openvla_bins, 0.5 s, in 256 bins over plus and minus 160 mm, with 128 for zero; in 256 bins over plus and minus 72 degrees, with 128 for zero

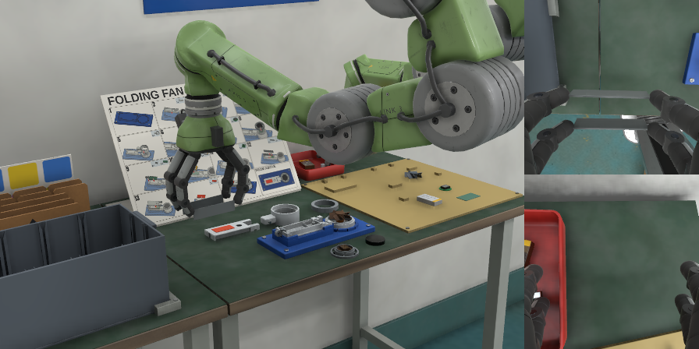R 225 -68 1814, -4 68 73, 87 -34 37, 126, tips 18 -74 147, 18 74 147, -18 74 147, -18 -74 147. L -90 42 1162, 3 95 31, 84 -19 51, 75, tips 18 43 146, 18 -48 146, -18 -46 146, -18 46 146. Base. Camera 1327, -3 -95 -31

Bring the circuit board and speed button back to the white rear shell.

120 123 120 128 128 128 255 128 128 128 128 128 128 128 128 128 128 128 128 128 128 128 128 128 128 123 128 128 128 128 128 128 128 128 128 128 128 128 128 128 128
